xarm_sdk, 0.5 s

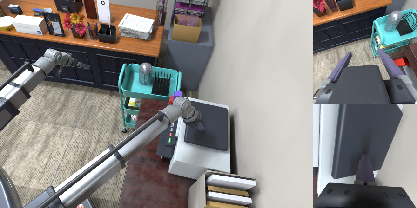R 940 -170 1024, 45 -34 -82, 65 -50 57, 0. L 643 547 1037, 54 35 -77, 54 -84 0, 80. Camera 431 -354 1867, 40 42 -82, 79 -61 8
right.set_servo_cartesian([940.4, -170.2, 1023.8, 145.4, -0.2, 52.8])
right.set_gripper_position(0)
left.set_servo_cartesian([643.2, 547.1, 1037.1, 179.8, -39.9, 33.0])
left.set_gripper_position(850)

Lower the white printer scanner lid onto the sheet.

right.set_servo_cartesian([871.9, -160.6, 1059.7, 132.1, 0.0, 52.3])
right.set_gripper_position(425)
left.set_servo_cartesian([643.0, 547.3, 1037.1, 179.8, -40.0, 33.0])
